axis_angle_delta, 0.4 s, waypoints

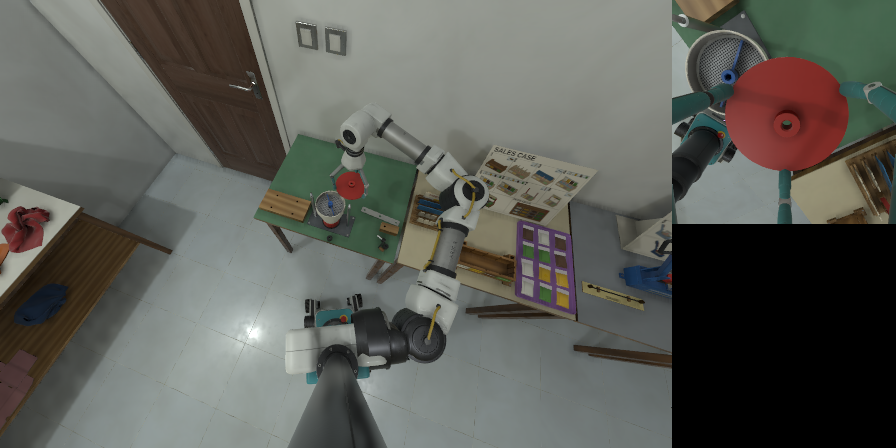R 595 -119 292, 0 0 -100, 10 -99 0, 126, tips 0 -66 199, 61 36 200, -61 36 200. Base. Camera 91 -13 1077, 39 -3 -92, -9 -100 0

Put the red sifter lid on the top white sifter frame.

position: -2.6 8.7 2.0; rotation: 0.34 0.93 0.12 0.2; gripper: 11.1; thumb: 0.0 2.8 -0.1; index: -4.2 -2.1 -0.3; middle: 4.1 -2.2 -0.3
base: 0.0 0.0 0.0
